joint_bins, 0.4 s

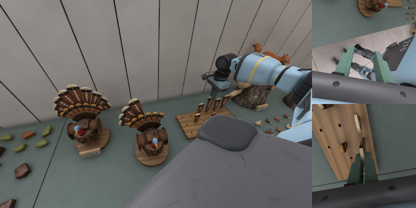R joints 127 93 -112 85 90 -85 -74, 355 -658 150, 0 0 -100, 91 -41 0, 5. L joints 79 73 -21 123 -47 90 13, 329 257 410, 0 -70 -71, -72 -49 48, 37. Torso joints 458. Base. Head -40 42. Camera 146 -54 582, 57 -48 -66, -64 -77 0

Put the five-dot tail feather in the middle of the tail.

136 129 150 133 125 98 131 0 128 128 128 128 128 128 128 87 128 128 128 128 128 128
